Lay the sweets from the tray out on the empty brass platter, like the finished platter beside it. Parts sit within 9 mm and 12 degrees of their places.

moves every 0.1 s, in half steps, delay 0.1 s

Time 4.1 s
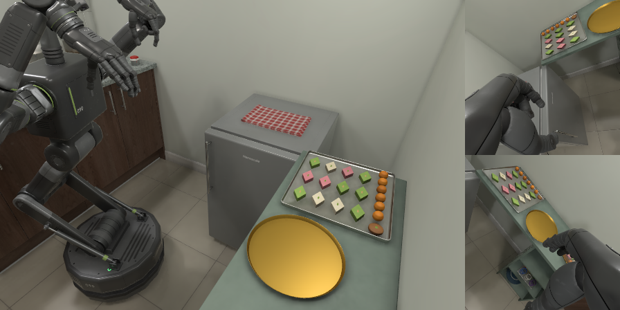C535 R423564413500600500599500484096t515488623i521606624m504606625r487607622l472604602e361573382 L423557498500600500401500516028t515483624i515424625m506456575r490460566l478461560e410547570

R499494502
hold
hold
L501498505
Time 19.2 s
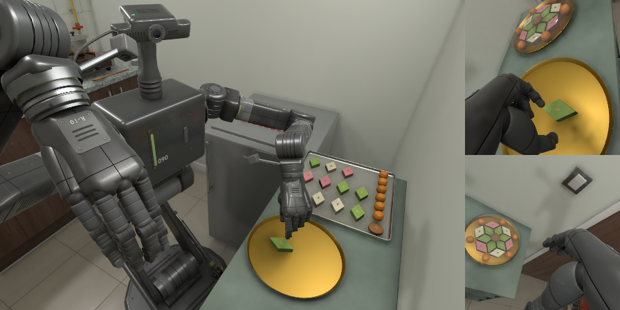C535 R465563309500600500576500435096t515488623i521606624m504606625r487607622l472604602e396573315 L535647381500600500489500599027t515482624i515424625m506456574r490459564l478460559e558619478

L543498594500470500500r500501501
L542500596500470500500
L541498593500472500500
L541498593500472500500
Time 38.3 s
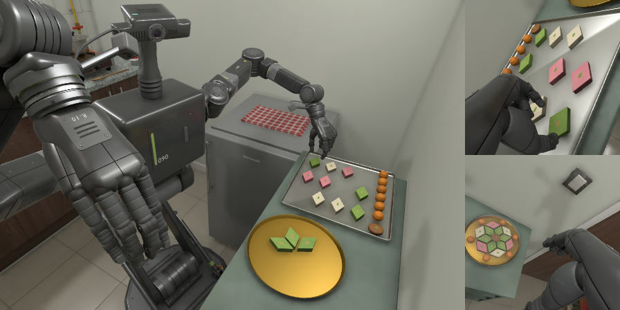C535 R465563309500600500576500435096t515488623i521606624m504606625r487607622l472604602e396573315 L579647471500600500455500589028t515483625i515424625m506456574r490460566l478461559e517586548

L498542503
L499548502
L500536500t500497500i500502501
L498524499t500494500i500504501
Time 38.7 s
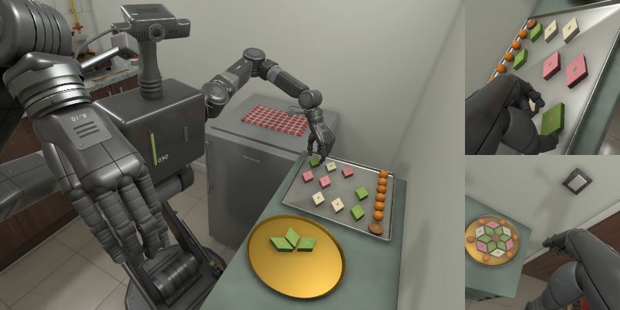C535 R465563309500600500576500435096t515488623i521606624m504606625r487607622l472604602e396573315 L578654471500600500455500589028t515483625i515424625m506456574r490460566l478461559e518586548

L500512500i500505500
Lt500495500i500507500
Lt500495500i500507500
Lt500499500i500502500
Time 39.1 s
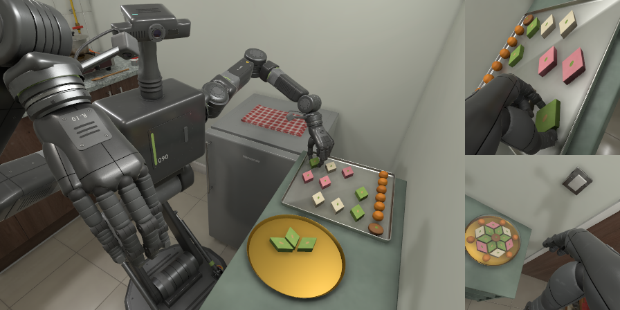C535 R465563309500600500576500435096t515488623i521606624m504606625r487607622l472604602e396573315 L578657471500600500455500589021t515478625i515428626m507456574r490460566l478461559e518587547

Lt500494498i501505498m500500498r500500498l501500499
Li501506498m500500497r500500497l501500497
L498490499t500491498i500508498
L499472497i500508499m500500497r500500497
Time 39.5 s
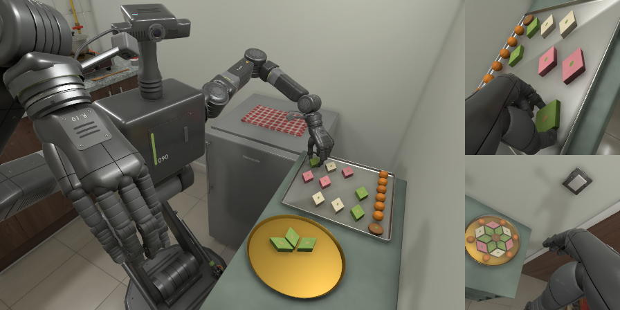C535 R465563309500600500576500435096t515488623i521606624m504606625r487607622l472604602e396573315 L578657471500600500455500589019t515477624i515429625m507456573r490460565l479461558e518587547

L499458495500504500500t501493499m500500497r500500497l500499498
L496450486500512500500t501493499m500500497
L492458470500522500500
L485472445500530500500m500500497r500499498l500499498
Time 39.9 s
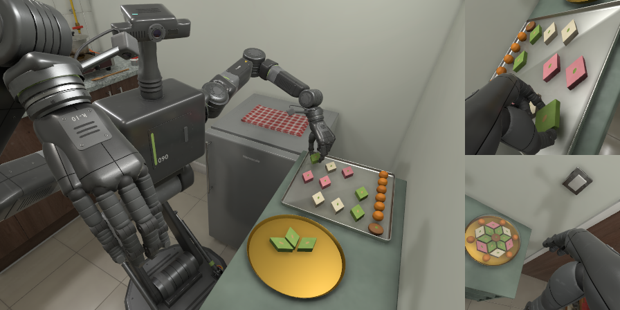C535 R465563309500600500576500435096t515488623i521606624m504606625r487607622l472604602e396573315 L578651470500600500458500591019t515477624i515430626m507456569r490460561l479460555e518587548

L481488424500536500500
L477494408500540500500
L475498400500540500500
L473500399500538500500
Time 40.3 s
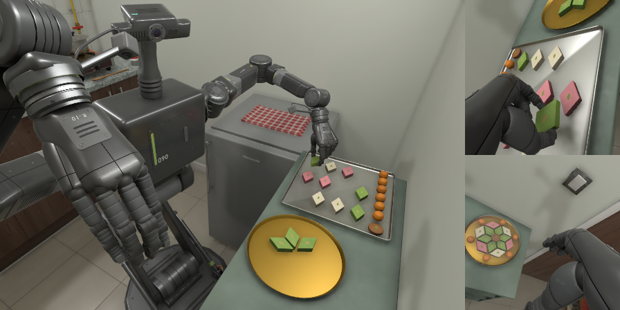C535 R465563309500600500576500435096t515488623i521606624m504606625r487607622l472604602e396573315 L574647456500600500480500598019t515477624i515430626m507456566r490459559l478459553e527593543

L471500398500538500500
L473498399500538500500
L473498399500538500500
L472498401500538500500e560540408
